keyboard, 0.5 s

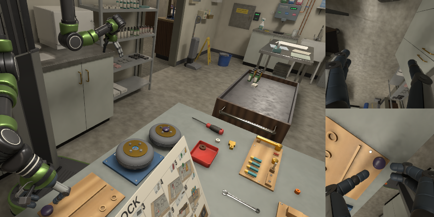R -283 602 398, 0 100 0, -99 0 -13, 42, tips 0 -30 130, 12 29 131, -12 29 131. L -309 454 1499, 7 99 12, -92 1 40, 126, tips 0 75 145, 12 -74 147, -12 -74 147. Base. Camera 648, 6 50 86, 99 -12 0

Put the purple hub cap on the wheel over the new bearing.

R> a1 f7
